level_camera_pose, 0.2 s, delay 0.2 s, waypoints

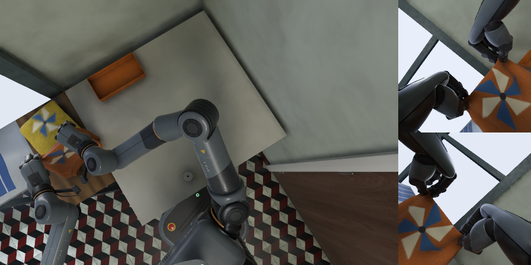R -457 1038 134, -35 86 38, -74 -50 45, 0, tips 17 34 124, 24 50 125, 6 50 126, -13 47 121. L -555 1037 34, -42 85 33, 38 49 -79, 0, tips 14 -43 121, 24 -56 125, 6 -57 126, -13 -48 121. Base. Camera 2049, 0 99 13, 100 0 0
R386759284465586538426450545000t500500500i500500500m500500500r500500500 L361759259458585533538549421000t500500500i500500500m500500500r500500500 B500500500

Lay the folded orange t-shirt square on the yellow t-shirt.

R379762289468587538426452548000t506541478i498475487m500485492r500501499 L356762264460586533536547420000t509467481i498525488m500515492r500499500
